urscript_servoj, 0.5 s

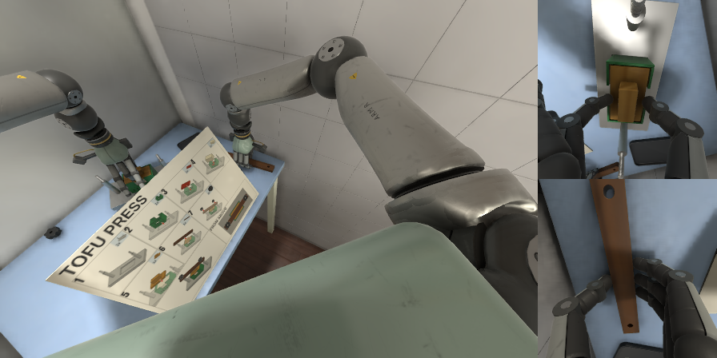R joints 100 8 -127 69 -59 21 15, 628 -94 19, 0 0 -100, -75 66 0, 28, tips 0 -29 145, 23 16 147, 0 16 147, -23 18 147. L joints 105 31 -123 65 -72 23 -44, 647 313 89, -2 -1 -100, 98 19 -2, 38, tips 0 29 144, 23 -102 129, 0 -27 146, -23 -99 132. Torso joints 773. Base. Camera 125 -22 608, 54 -18 -82, -32 -95 0
servoj([1.7438, 0.1391, -2.2236, 1.1972, -1.0322, 0.3745, 0.2562]) # right
rq_move(199) # right
set_thumb([0.000, -0.029, 0.145]) # right
set_index([0.023, 0.016, 0.147]) # right
set_middle([0.000, 0.016, 0.147]) # right
set_ring([-0.023, 0.018, 0.147]) # right
servoj([1.8244, 0.5333, -2.1551, 1.1418, -1.2519, 0.3989, -0.7765]) # left
rq_move(177) # left
set_thumb([0.000, 0.029, 0.144]) # left
set_index([0.023, -0.102, 0.129]) # left
set_middle([0.000, -0.027, 0.146]) # left
set_ring([-0.023, -0.099, 0.132]) # left
set_torso([0.773])
set_base([0.000, 0.000, 0.0000])

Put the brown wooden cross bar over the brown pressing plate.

servoj([1.7737, 0.1505, -2.2106, 1.2223, -1.0529, 0.3832, 0.2600]) # right
rq_move(235) # right
set_thumb([0.000, -0.008, 0.138]) # right
set_index([0.023, 0.006, 0.142]) # right
set_middle([0.000, 0.007, 0.143]) # right
set_ring([-0.023, 0.007, 0.143]) # right
servoj([1.8480, 0.5367, -2.1502, 1.1476, -1.2759, 0.4082, -0.7742]) # left
rq_move(176) # left
set_ring([-0.023, -0.103, 0.129]) # left
set_base([0.000, 0.000, -0.0004])
